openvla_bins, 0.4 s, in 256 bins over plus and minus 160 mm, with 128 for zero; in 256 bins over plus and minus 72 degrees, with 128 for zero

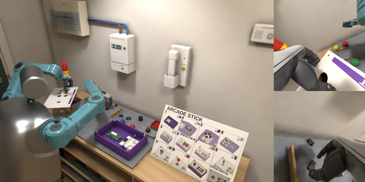R -231 112 1509, 1 89 46, 100 -5 8, 22, tips 15 21 124, 16 73 125, 6 43 74. L -506 -15 1464, 2 87 49, -15 49 -86, 65, tips 16 -6 125, 20 -88 125, 3 -85 125. Base. Camera 842, -1 -89 -46

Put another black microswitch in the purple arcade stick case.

130 143 134 129 127 128 59 128 128 128 128 128 129 128 128 128 128 128 128 128 128 128 133 128 128 128 128 128 128 128 128 128 128 128 128
